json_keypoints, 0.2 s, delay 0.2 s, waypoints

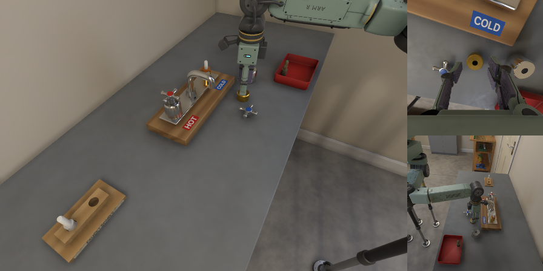R 689 -234 820, 0 0 -100, 40 -92 0, 54. Base. Camera 445 286 1243, 40 -50 -77, -80 -60 -3
{"arm": {"points": [689.0, -233.8, 940.1, 674.1, -200.0, 820.1, 703.7, -268.1, 820.1]}, "base": [0.0, 0.0, 0.000]}

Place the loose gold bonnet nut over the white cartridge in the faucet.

{"arm": {"points": [688.3, -234.2, 938.1, 672.9, -200.7, 818.0, 703.3, -268.5, 818.2]}}
